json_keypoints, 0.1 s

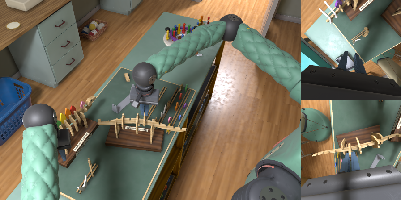R 622 186 218, -1 1 -100, 77 63 0, 6. L 628 565 276, 0 0 -100, -46 -89 0, 20. Camera 77 653 1069, 50 -46 -73, -67 -74 0
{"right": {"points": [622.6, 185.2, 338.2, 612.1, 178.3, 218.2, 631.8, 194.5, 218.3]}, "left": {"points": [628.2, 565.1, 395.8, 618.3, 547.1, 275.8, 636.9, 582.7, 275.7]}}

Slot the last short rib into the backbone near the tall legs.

{"right": {"points": [622.3, 185.5, 335.6, 614.0, 180.5, 215.6, 629.5, 193.1, 215.7]}, "left": {"points": [627.9, 565.8, 395.6, 618.1, 547.6, 275.7, 636.6, 583.3, 275.5]}}
